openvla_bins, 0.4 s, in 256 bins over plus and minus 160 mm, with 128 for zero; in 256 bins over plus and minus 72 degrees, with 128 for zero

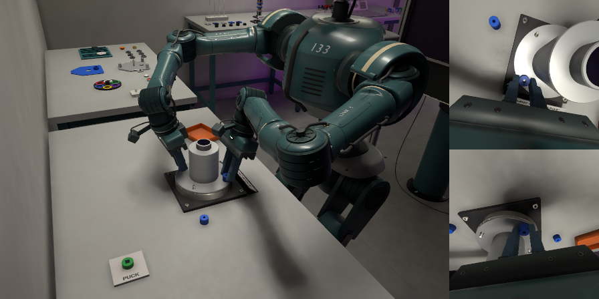R -121 40 977, 24 76 60, -46 -46 76, 21. L 9 65 941, -27 88 38, -46 -47 76, 21. Base. Camera 593, 2 -86 -51

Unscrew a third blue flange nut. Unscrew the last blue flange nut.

128 127 129 127 182 160 83 129 129 127 126 181 160 84 128 128 128
